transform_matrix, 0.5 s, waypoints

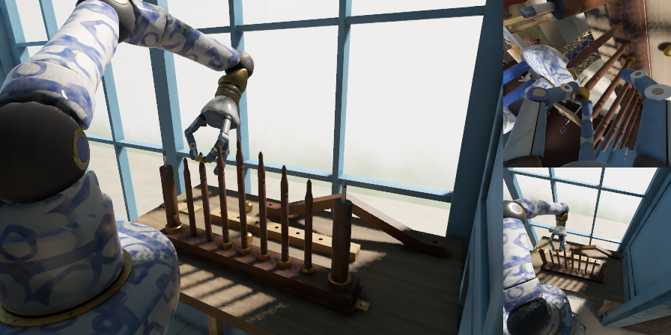R 434 75 241, -69 -6 -72, 44 -83 -35, 56, tips 0 -23 146, 55 32 147, -18 11 146. Base. Camera -115 -400 473, 79 51 -34, 53 -85 -4
matrix: 0.579 0.439 -0.687 0.434 0.560 -0.827 -0.057 0.075 -0.593 -0.351 -0.725 0.241; gripper: 0.056; thumb: 0.000 -0.023 0.146; index: 0.055 0.032 0.147; middle: -0.018 0.011 0.146
base: 0.000 0.000 0.000

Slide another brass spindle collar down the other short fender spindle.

matrix: 0.537 0.417 -0.733 0.433 0.558 -0.827 -0.063 0.075 -0.633 -0.376 -0.677 0.129; gripper: 0.041; thumb: 0.000 -0.019 0.144; middle: -0.014 0.005 0.144
